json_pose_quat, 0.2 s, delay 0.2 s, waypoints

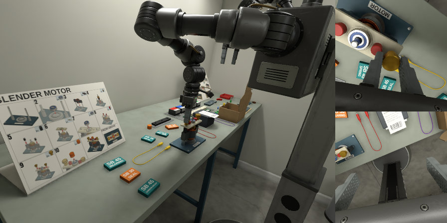R 375 -94 416, 0 0 -100, 0 -100 0, 110. L 340 238 147, 0 0 -100, -47 88 0, 27. Base. Camera -152 878 447, 66 -68 -32, -68 -72 11
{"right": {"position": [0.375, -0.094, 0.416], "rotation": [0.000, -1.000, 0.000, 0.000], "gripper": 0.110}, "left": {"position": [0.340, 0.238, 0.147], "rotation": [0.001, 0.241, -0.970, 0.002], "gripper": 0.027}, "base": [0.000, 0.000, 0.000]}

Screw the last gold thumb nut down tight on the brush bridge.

{"left": {"position": [0.341, 0.239, 0.148], "rotation": [0.000, -0.222, -0.975, 0.002], "gripper": 0.001}, "base": [0.000, 0.000, -0.001]}
